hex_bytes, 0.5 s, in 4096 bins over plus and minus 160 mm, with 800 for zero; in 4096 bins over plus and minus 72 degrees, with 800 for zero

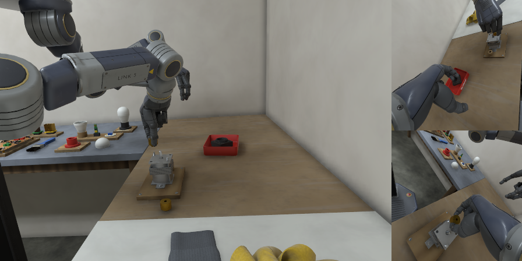R -133 200 671, 0 100 0, -42 0 91, 9, tips 16 30 124, 17 63 125, 7 45 63, -10 43 56, -22 41 51. L -81 120 961, 0 100 0, -69 0 73, 74, tips 15 -2 124, 24 -92 126, 6 -91 126, -10 -40 66, -21 -39 59. Base. Camera 326, -2 26 97, 100 6 0

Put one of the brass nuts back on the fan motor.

7EE81A86E7FF8057F3FFF8008008008008008008008008008008008008008008008008008008008008003A6800800800800800800800800800800800800800800800800800800
